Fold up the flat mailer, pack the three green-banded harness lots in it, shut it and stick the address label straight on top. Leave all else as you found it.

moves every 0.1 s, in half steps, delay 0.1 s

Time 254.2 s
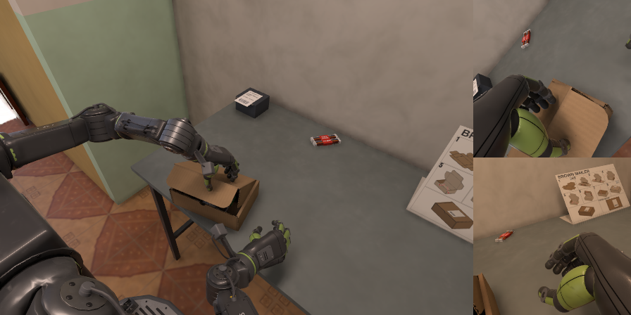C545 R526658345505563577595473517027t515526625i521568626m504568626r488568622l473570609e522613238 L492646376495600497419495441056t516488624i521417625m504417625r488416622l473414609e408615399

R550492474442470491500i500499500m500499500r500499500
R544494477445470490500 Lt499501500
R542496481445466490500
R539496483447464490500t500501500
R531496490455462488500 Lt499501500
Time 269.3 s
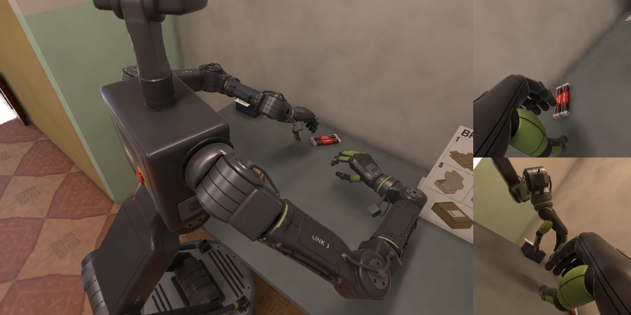C545 R585657400460567562464426556022t515528625i521565626m504565625r488566622l473568609e565637306 L561658449526595516419531450043t515481624i521423625m504422625r488422622l473420609e471622480

L416508578509492485500t500501500i500502500m500503500e392504544
L414510580511492485500t500493499i500504500m500502500r500504500l500503500e387502535
L414512580511490483500t500502500i500501500m500503500e384498527
L412512579511490483500t500494500i500503500m500501500r500504500l500504500e380492519
L412512577513490483500t500501501m500503500e385488509
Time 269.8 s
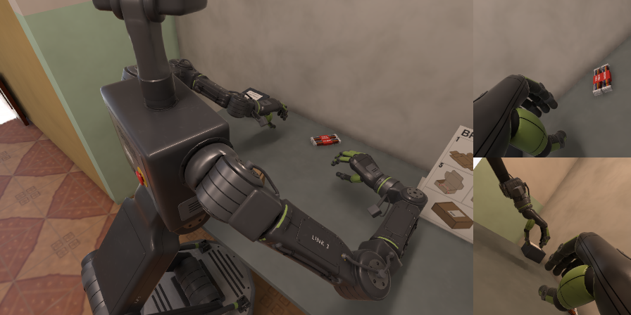C545 R585657400460567562464426556022t515528625i521565626m504565625r488566622l473568609e565637306 L540661468537589527428546448036t515477624i521427625m504425625r488426622l473423609e447622488

L410514577514490481500t500493499i500504500m500502500r500503500l500504500
L410516573516488481500t500501500i500502500m500504500l500502500
L410516571518486479500t500492499i500504500m500502500r500503500l500503500
L408518569520486475500t500501501i500502500m500504500
L407522565524484474500t500493499i500504500m500502500r500503500l500503500e439486485
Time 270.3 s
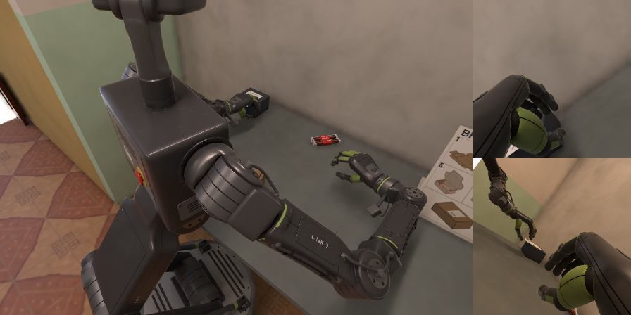C545 R585657400460567562464426556022t515528625i521565626m504565625r488566622l473568609e565637306 L516664489549575544444566449026t515472624i521431625m504429625r488430622l473428609e417619488

L403528557530480470500t499502500i500502500m500504500
L408528547535480467500t500491498i500504499m500502499
L440518523524488478500t500503501i500500501m500502500l500501500
Lt501494499i500503500m500501500
L500498500502498498500t500505502i500499501
